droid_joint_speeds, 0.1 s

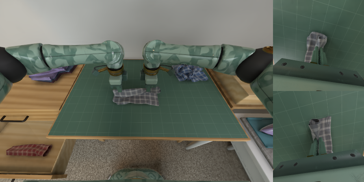R joints 98 20 -95 90 118 -100 11, 518 -61 871, 0 1 -100, -100 0 0, 5. L joints 100 24 -98 93 118 -98 9, 515 87 870, 0 0 -100, 100 -1 0, 3. Torso joints 254. Base. Head 0 52. Camera 178 0 1281, 62 0 -78, 0 -100 0

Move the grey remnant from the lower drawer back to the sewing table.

[-0.19, -0.17, 0.05, -0.56, -0.15, 0.07, -0.41, 0.95, -0.21, -0.18, 0.06, -0.56, -0.14, 0.07, -0.39, 0.95, 0.000, 0.000, 0.000, 0.00, 0.00, 0.00]
